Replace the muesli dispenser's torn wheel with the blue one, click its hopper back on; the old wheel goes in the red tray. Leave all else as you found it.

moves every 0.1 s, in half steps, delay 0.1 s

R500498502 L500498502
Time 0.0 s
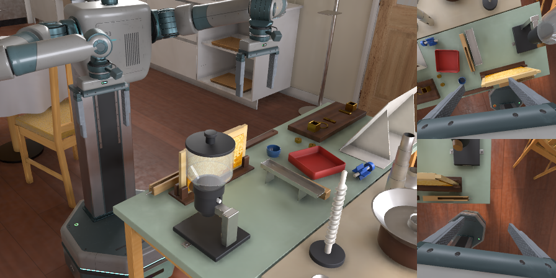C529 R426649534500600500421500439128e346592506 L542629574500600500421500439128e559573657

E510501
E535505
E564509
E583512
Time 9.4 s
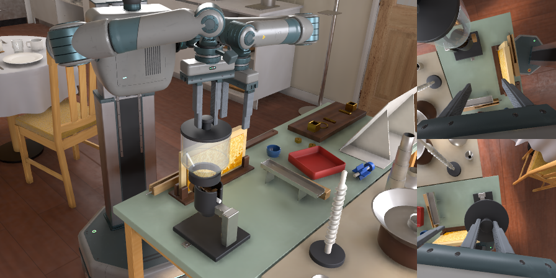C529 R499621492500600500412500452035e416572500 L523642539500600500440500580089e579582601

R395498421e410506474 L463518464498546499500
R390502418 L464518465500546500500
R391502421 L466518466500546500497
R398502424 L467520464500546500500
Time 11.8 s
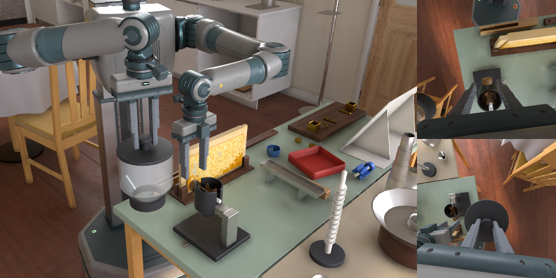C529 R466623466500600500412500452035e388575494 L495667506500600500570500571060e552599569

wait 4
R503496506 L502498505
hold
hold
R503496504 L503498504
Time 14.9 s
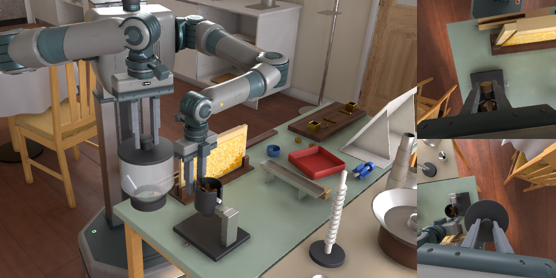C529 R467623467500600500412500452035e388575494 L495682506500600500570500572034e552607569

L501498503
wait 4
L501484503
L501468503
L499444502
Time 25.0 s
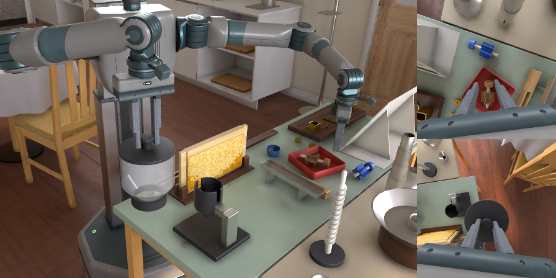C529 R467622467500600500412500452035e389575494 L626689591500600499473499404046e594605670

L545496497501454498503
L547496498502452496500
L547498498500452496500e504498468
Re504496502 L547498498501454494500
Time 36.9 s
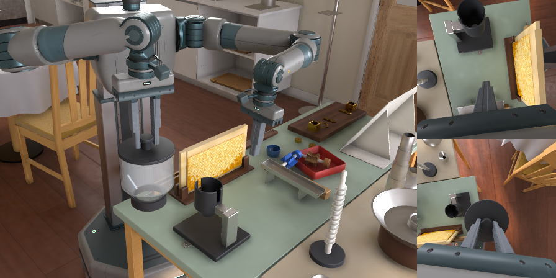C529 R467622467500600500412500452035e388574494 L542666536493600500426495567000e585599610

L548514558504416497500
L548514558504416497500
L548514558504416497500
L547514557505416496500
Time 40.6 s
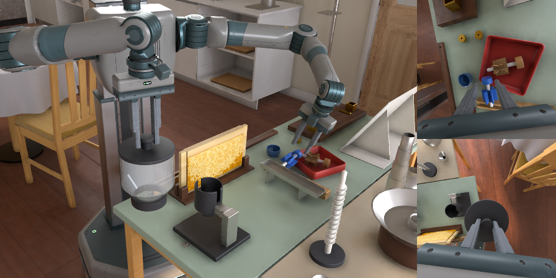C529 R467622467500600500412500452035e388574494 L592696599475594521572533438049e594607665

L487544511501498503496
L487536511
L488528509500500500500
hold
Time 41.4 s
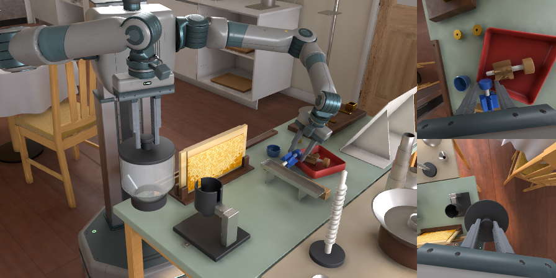C529 R467622467500600500412500452035e388574494 L590705601474594522572534439043e594610665

L497498501500500500460
L497496501500500500490
L497496501501500498490
L497496501501500498490
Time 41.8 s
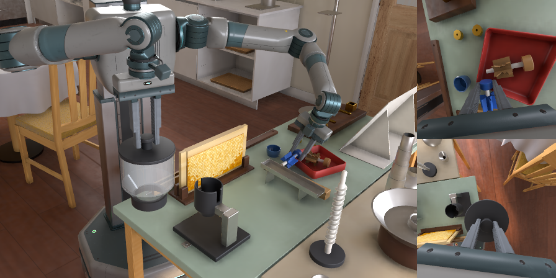C529 R467622467500600500412500452035e388574494 L590705601474594522572534439034e594610665

hold
hold
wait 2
L501486498
L506470494
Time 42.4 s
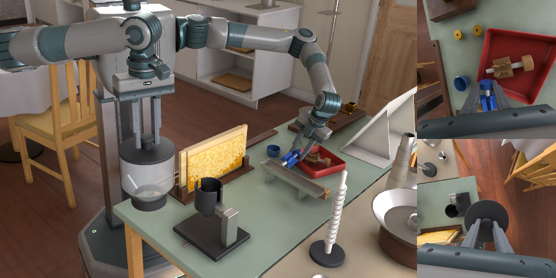C529 R467622467500600500412500452035e388574494 L590704601474594522572534439034e594610664

L511446488e502480492
L515426485e503472490
L514410487
L508404489499502502500
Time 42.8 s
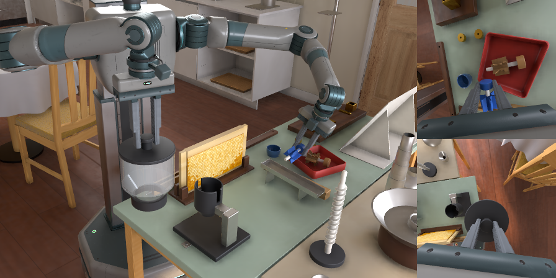C529 R467623467500600500412500452035e388574494 L593694598474594522572534439034e594606664

L496408486497516501500
L479420480495532502500
L462440468492552502500
L450460457488568505500
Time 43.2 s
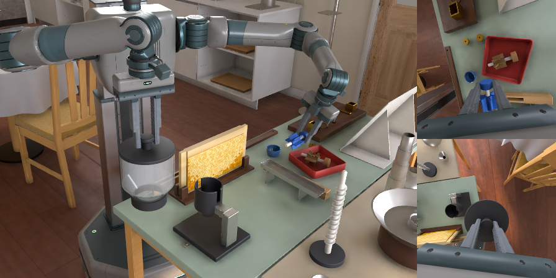C529 R467622467500600500412500452035e388574494 L591680595477595523561532428034e595602663

L443474449488578505500
L441482445486582506500
L439484444486582506500e501492439
L438484446486582506500
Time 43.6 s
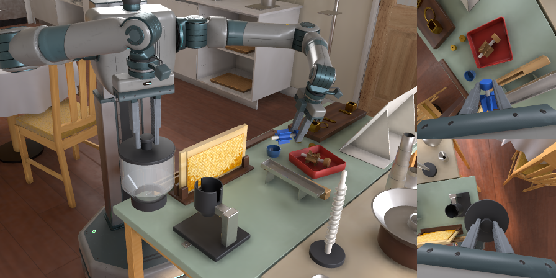C529 R467623467500600500412500452035e388574494 L581677586486596524520527406034e595602654

L439484444486582506500
L440484443484584505500
L440484443484584505500
L440484443484584505500
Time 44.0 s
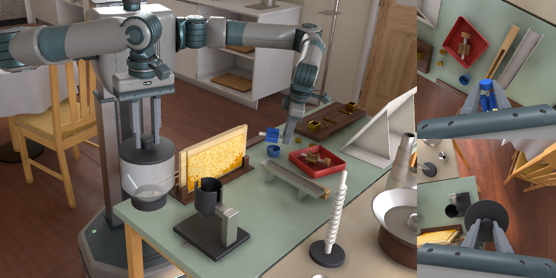C529 R467622467500600500412500452035e388574494 L571674576494598520471518406034e594601645

L438484442486582506500e495492443
L438484442486582506500
L437484444486584506500
L438484442486584506500
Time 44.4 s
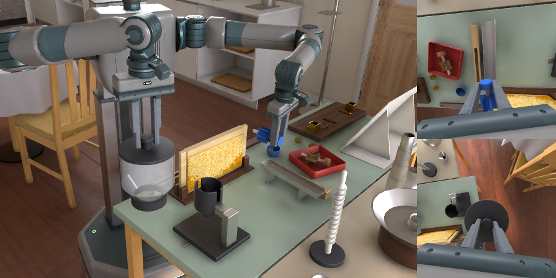C529 R467622467500600500412500452035e388574494 L561672566500599513429509430034e593600636

L436484441486584506500
L436484443486584504500
L435484443489584503500e483496439
L435484443491584504500e480490435
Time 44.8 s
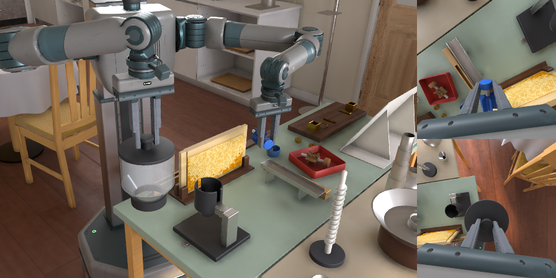C529 R467623467500600500412500452035e388574494 L552670557501600506406503467034e592600629

L435482443494584503500
L436482445495584502500
L436482445496586500500
L436484445496586498500
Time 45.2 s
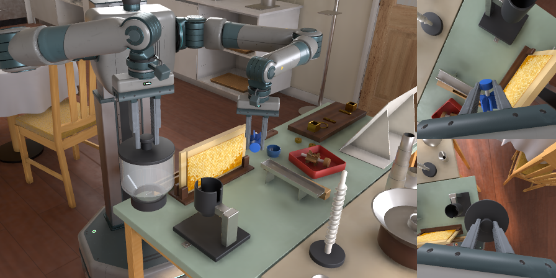C529 R467623467500600500412500452035e388574494 L540667545502600501403502523034e587598615

L436484445499586497500
L436482445499584497500
L436482445502584496500
L436484445502584496500e453486423
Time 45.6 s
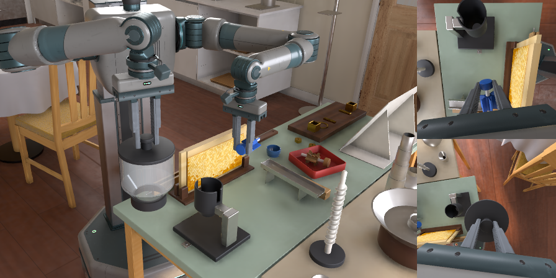C529 R467623467500600500412500452035e388574494 L529665536504600500427503568034e581597602

L438484446502586496500
L438484446500586496500
L438482446499586497500
L437482444499584497500
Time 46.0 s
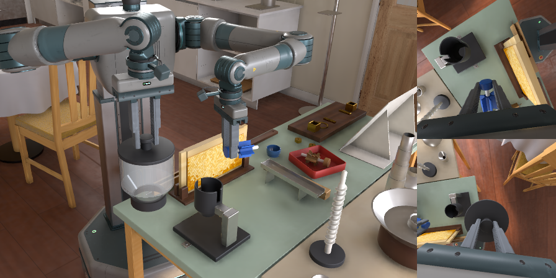C529 R467623467500600500412500452035e388574494 L519662526505600499470503595034e573595589

L437484444500584496500
L436484445500584496500
L438484446500586496500e443486442
L438484446500586496500
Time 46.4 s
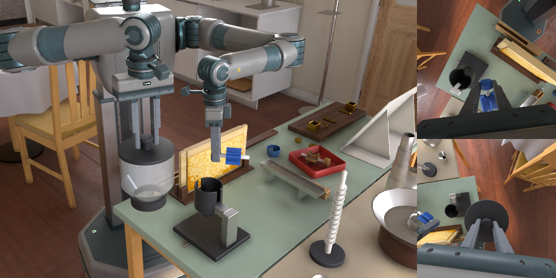C529 R467623467500600500412500452035e388574494 L508660516506600497519502598034e563593579

L440488447499582497500
L443498454501576498500
L455518462501560498500
L469540474499544497500
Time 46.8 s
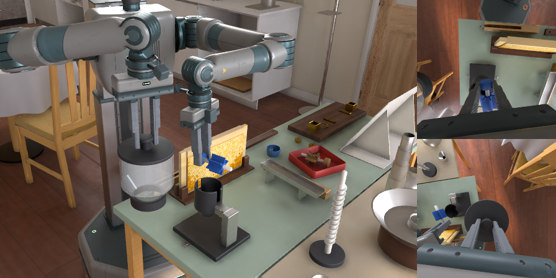C529 R467623467500600500412500452035e388574494 L499659508506600495557501582034e556592573

L484548487498524499500
L493542496
L497524501
hold
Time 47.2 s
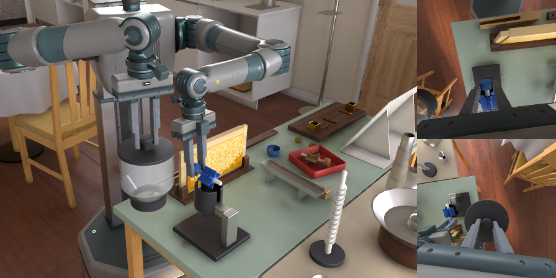C529 R467623467500600500412500452035e388574494 L496667505506600494569500573034e553598569

L501500503
L501498503
hold
L501498503500502500500
hold
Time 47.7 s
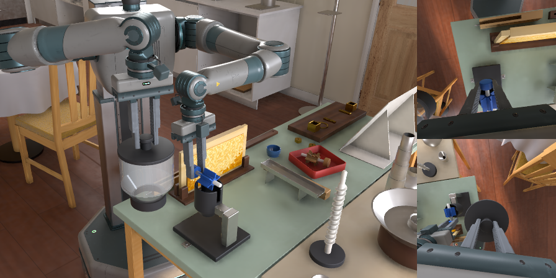C529 R467623467500600500412500452035e388574494 L496668505506600494569501573034e553598569

hold
hold
L501504503
L503512504501500498500
L503522504
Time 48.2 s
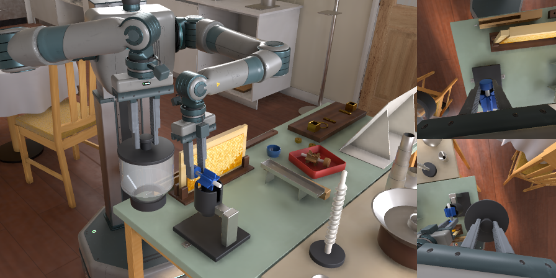C529 R467623467500600500412500452035e388574494 L496669505506600494569500572034e553598569

L503526504
L501528503
L501528503
L501532503
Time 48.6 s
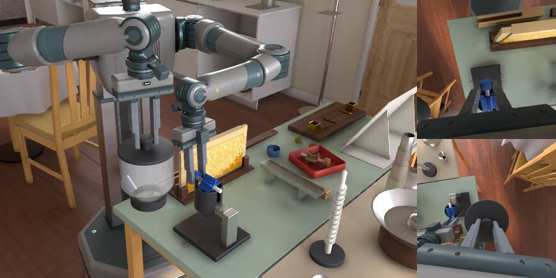C529 R467623467500600500412500452035e388574494 L497673505506600495569499572034e552601569

L501534503
L501534503e496518498
L500530504
L498518504
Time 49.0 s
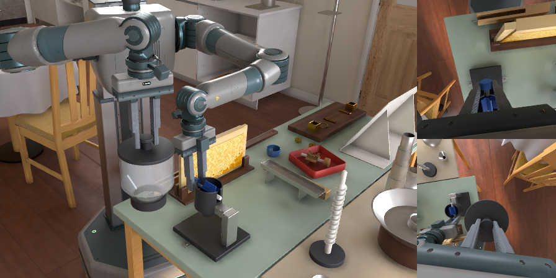C529 R467622467500600500412500452035e388574494 L497680505506600495569499572034e552604569

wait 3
L501498503
hold
L503500504
L504500505
hold
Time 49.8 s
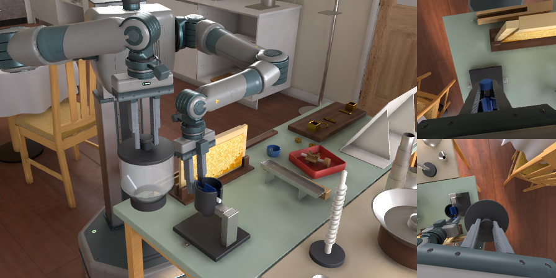C529 R467623467500600500412500452035e388574494 L497681505506600494569500572034e552605569

hold
hold
L503500504500500500512
hold
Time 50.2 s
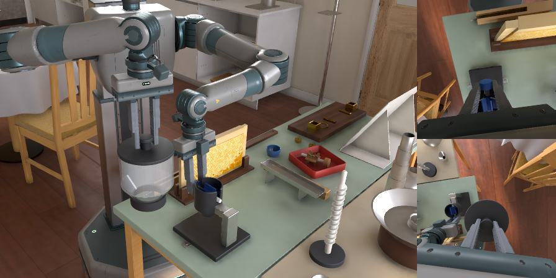C529 R467623467500600500412500452035e388574494 L497681505506600494569500572034e553605569

hold
hold
L499496502
L499486502
L499470502
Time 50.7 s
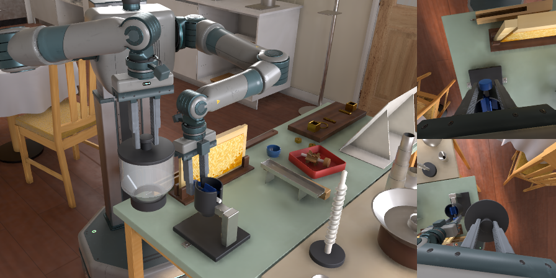C529 R467623467500600500412500452035e388574494 L497681505506600494569500572046e553605569

L501440503
L504414509500500500507
R508496511 L517404527
R519494519 L533410552500500500514
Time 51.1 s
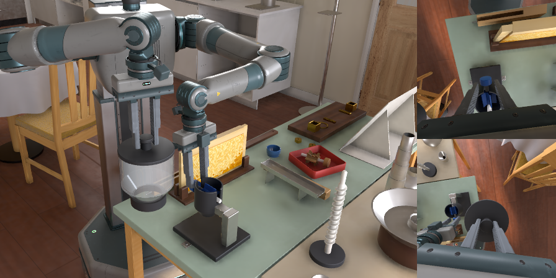C529 R467623467500600500412500452035e388574494 L498671506506600494569500572053e554598570

R542494536 L553436579e563464556
R563492552 L570462599502500501511e579476577
R582492567 L578482612
R593490575 L581490616502500501511
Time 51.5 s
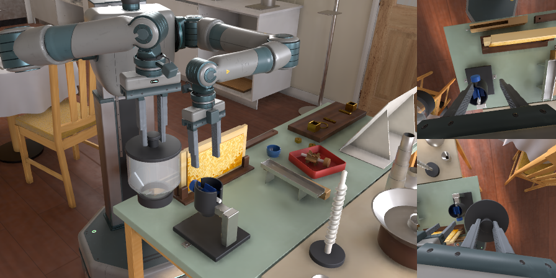C529 R474622472500600500412500452035e396573495 L507661518506600494569500572076e567593583

R600490581 L580492618
R601490582 L580492618502498501510
R600490581 L575494613
R596492579 L569494603503500499503e556498603
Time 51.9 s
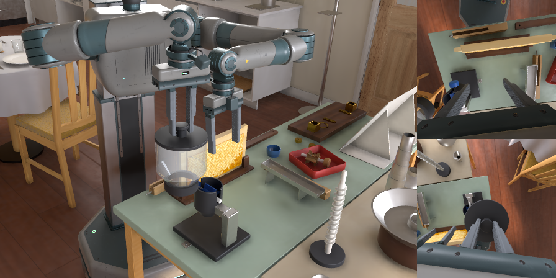C529 R491621486499600500412500452035e411571498 L520659538506600494569501572097e581593602

R579502565 L552496580
R559516550 L536496556
R532532529 L517498532
R511540513
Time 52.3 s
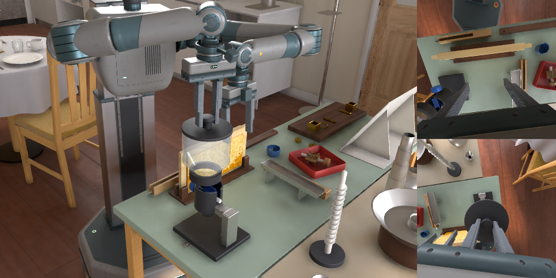C529 R505623496499600500412499452035e422572502 L530659551506600494570500572100e587593614

R498540504
R496536500
R496528503
R498524504
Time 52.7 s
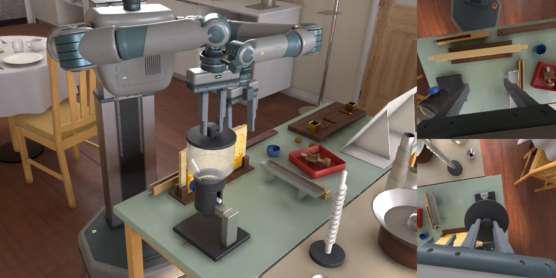C529 R506630497500600500412500452035e422576501 L530659552506600495569500572100e587593614

R496516503
hold
hold
hold
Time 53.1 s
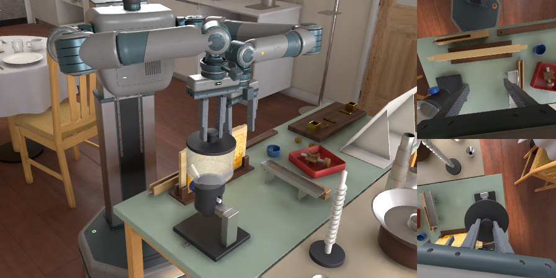C529 R506633497499600500412499452035e422577501 L530659552506600495569500572100e587593614

hold
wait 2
R496496500 L496496500
L494496499
hold
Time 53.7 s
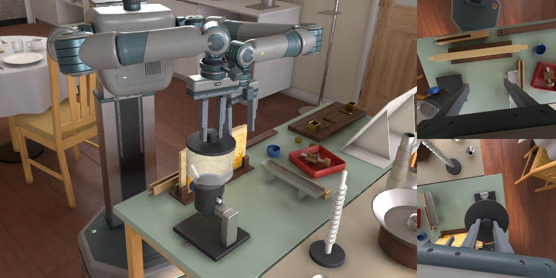C529 R506633497500600500412500452035e421577500 L530659552506600495569500572100e587593614

hold
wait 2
R496502503
R496508503
R496516503
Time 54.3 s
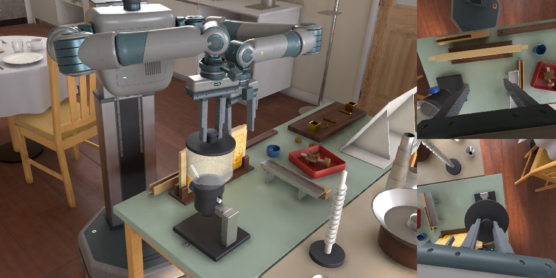C529 R506633497500600500412500452035e421578500 L530658552506600495569500572100e587593614

R497524501
R497530501
R497536501
hold
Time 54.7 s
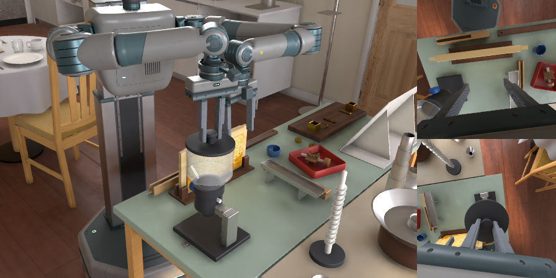C529 R505634497501600499412500452035e421578500 L529658552506600495569500572100e587593614

hold
hold
hold
R497524501
R497514501
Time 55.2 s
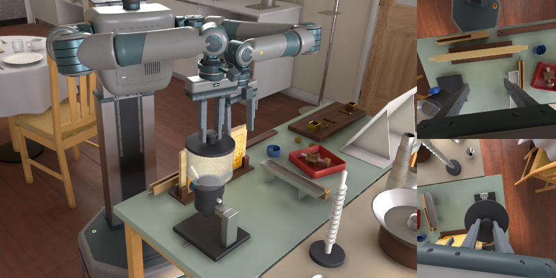C529 R505634497501600499412500452035e421578500 L529658552506600495569500572100e586593614

R497504501
R498494504
R499492502
hold
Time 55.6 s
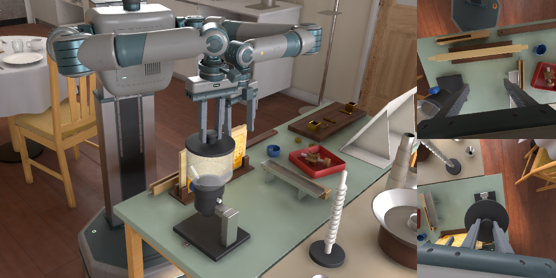C529 R505634497500600500412500452035e421578500 L530659552506600495569500572100e586593614

hold
hold
hold
R496496503500500500500
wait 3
R496498503500500500513
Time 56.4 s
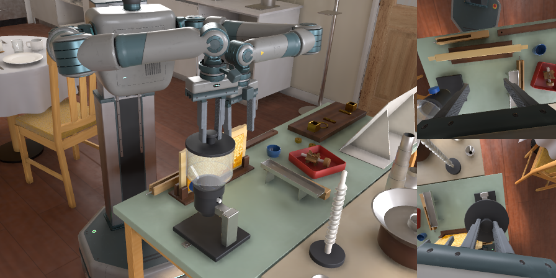C529 R505634497500600501412500452035e421578500 L530658552506600495569500572100e587592614

hold
hold
R497500501
R497500501500500500505
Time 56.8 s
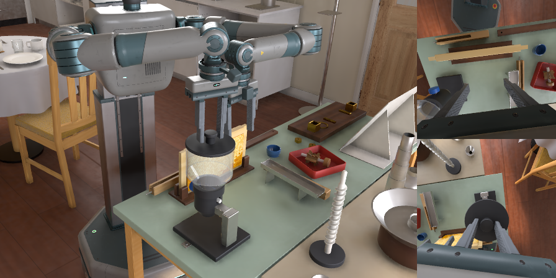C529 R505633497500600500412500452048e421578500 L530658552506600495569500572100e587593614

R497490501
R497476501498500499516
R499452502
R499430502498500499521
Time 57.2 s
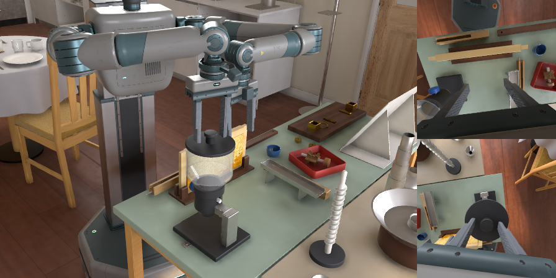C529 R505632497500600500412500452069e421576501 L530659552506600495569500572100e587593614

R497408501
R496394503500500500515e514428528
R496390503e516420534
R496398503500500500505e516430534
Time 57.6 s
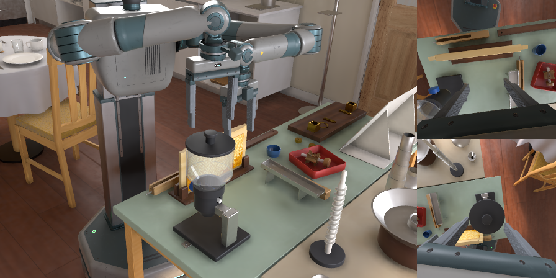C529 R506616497500600500412500452105e422565505 L530659552506600495569500572100e587593614

R496420503e517450527
R497446501e513464523
R496470500
R496486500
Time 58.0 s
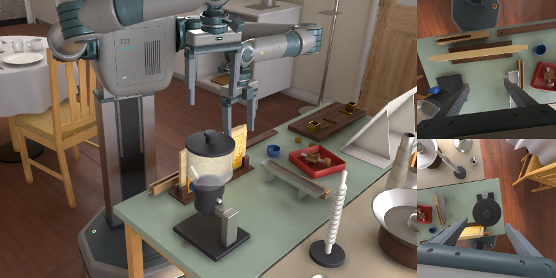C529 R506604497500600500412500452110e424557509 L530658552506600495569500572100e587593614

hold
hold
hold
hold
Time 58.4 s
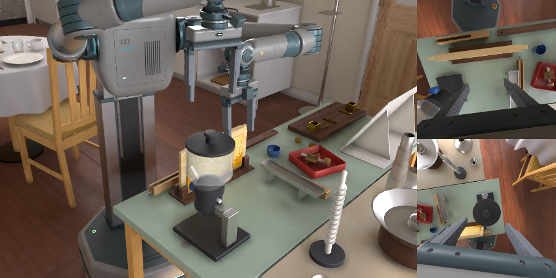C529 R506603497500600500412500452110e424557509 L530658552506600495569500572100e587593614

hold
hold
hold
hold
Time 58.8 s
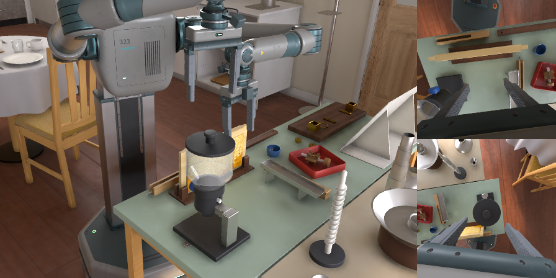C529 R506603497500600500412500452110e424557509 L530658552506600495569500572100e587593614

hold
